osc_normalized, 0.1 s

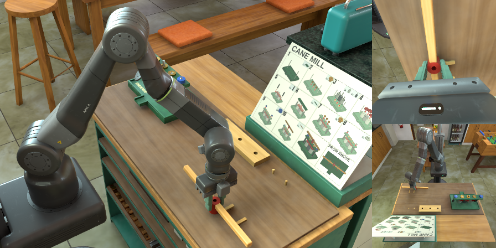R 436 -315 49, -1 0 -100, 100 -5 -1, 32. Base. Camera -90 -961 1019, 43 65 -63, 84 -54 1

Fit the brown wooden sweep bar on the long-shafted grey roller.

[0.024, 0.081, 0.090, 0.000, 0.000, 0.000, 1.00, 0.000, 0.000, 0.000]
